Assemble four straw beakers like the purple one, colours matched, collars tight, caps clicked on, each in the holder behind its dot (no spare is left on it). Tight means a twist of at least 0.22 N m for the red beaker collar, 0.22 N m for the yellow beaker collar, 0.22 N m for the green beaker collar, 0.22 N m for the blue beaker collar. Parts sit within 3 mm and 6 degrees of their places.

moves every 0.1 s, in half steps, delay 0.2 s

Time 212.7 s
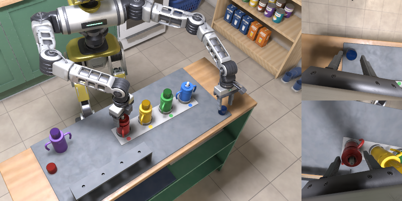C552 R478767433500600501553500585070e410704455 L599780466512597479412500453055e560717541

R500500500500500500490
R500500500500500500490
R500502500500500500490
R500506500500504500500
R500508500500524500500
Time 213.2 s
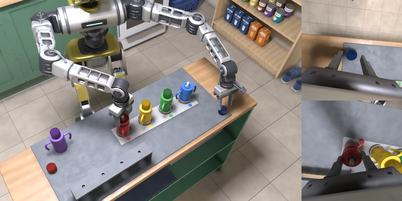C552 R478767433501600500553500585056e410704455 L599780466512597479412500453055e560717541

R500512500501548502500e502496503
R500514500501576502500
R500514500501600502500
R500514500501612502500
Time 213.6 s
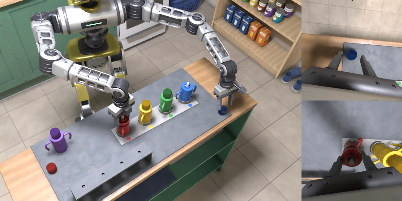C552 R478768433501600500568500573056e410703455 L599780466512597479412500453055e560717541

R500514500501614502500
R500514500500614500500
R500514500500614500500e502490503
R500514500503614500500e507488505
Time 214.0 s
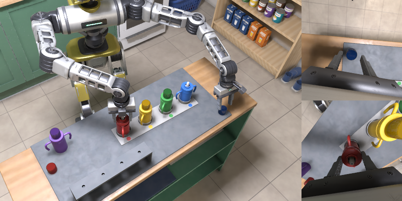C552 R478768433500600500600500503056e411701456 L599780466512597479412500453055e560717541

R500514500503614500500e505494503
R500514500500614500500
R500514500500614500500
R500514500501614502500
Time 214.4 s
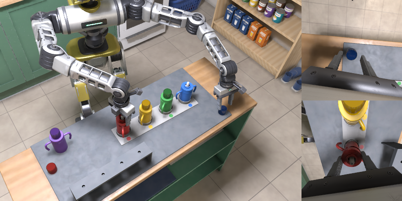C552 R478768433500600500575500434056e412698457 L599780466512597479412500453055e560717541

R500514500501614502500
R498514501501614502500
R498514501503614500500e508488507
R498514501503614500500
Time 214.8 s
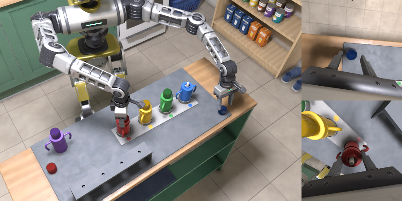C552 R478768433500600500488500401056e412696458 L599780466512597479412500453055e560717541

R501514502501614502500
R501514502501614502500
R498512501503614500500
R498514501503614500500e503500500
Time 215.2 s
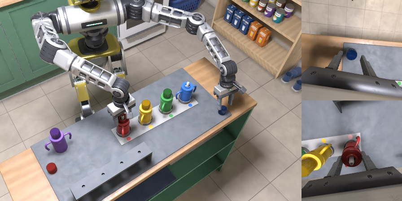C552 R478768433500600499417500445056e414693459 L599780466512597479412500453055e560717541

R500514503503614500500e503502500
R500514503503614500500e500508497
R501514502503614500500e502508499
R500512500503614500500e498510497
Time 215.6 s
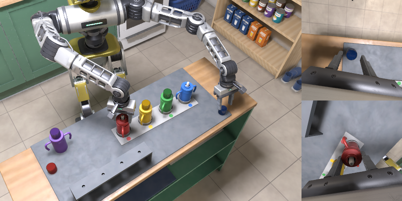C552 R478768433500600499404500527056e415691460 L599780466512597479412500453055e560717541

R498512501502612499500e500504497
R498510501502606499500e502494503
R500508500502590499500e508494504
R501504502501556502500
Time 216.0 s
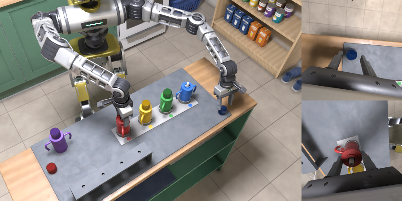C552 R478768433500600500457500590056e415691460 L599780466512597479412500453055e560717541

R501500502500522500512
hold
hold
R498496501
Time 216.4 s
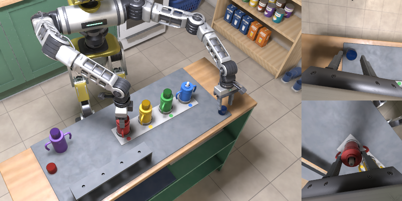C552 R479768433500600500500500600067e416690461 L599780466512597479412500453055e560717541

R500492500500496500500
R500482500500470500500
R500474500500440500500
R500482500500414500500
